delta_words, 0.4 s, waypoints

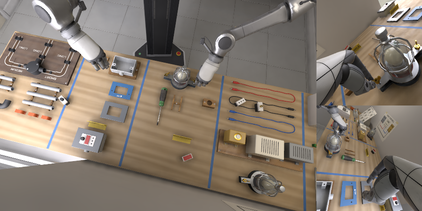R -218 592 347, 0 100 0, 72 0 -69, 11, tips 15 31 134, 17 70 135, 6 46 80, -11 43 71. L 217 765 346, -1 100 -1, 46 2 89, 0, tips 17 -41 134, 18 -56 136, 7 -49 68, -11 -47 60. Base. Camera 1675, 2 96 28, 100 -2 0

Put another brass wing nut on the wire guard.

R right 0 open 1t500500500i500500500m500500500r500500500 L down 10 tipnear 1 open 1t502492497i501508497m500500500r500500500
